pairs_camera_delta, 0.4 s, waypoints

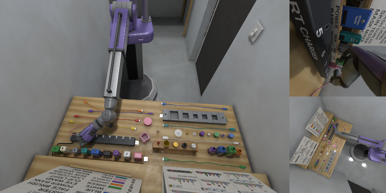R -387 241 850, -85 17 50, -19 79 -58, 12, tips 17 26 104, 17 70 105, 6 36 86, -9 32 77, -18 32 69. Base. Camera 891, -2 -55 -83

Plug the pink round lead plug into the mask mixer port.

position x=+15 y=-11 z=-21 thumb thumb_x=+0 thumb_y=+0 thumb_z=+0 index index_x=+0 index_y=+0 index_z=+0 middle middle_x=+0 middle_y=+0 middle_z=+1 ring ring_x=+0 ring_y=+0 ring_z=+0 little little_x=+0 little_y=+1 little_z=+1 | base forward=+0 left=+0 turn_left=+0.0
